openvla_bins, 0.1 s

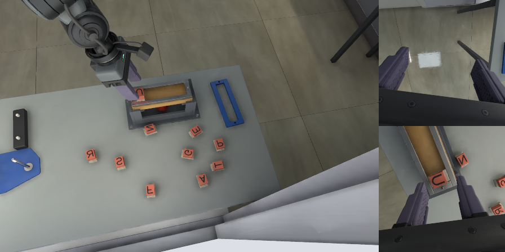R -138 -97 644, 22 41 89, -1 91 -42, 44. L 486 -129 523, -12 53 84, -99 -8 -8, 94. Base. Camera 1536, 5 -39 -92

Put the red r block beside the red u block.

125 131 127 124 125 143 119 128 128 128 128 128 128 255 128 128 128
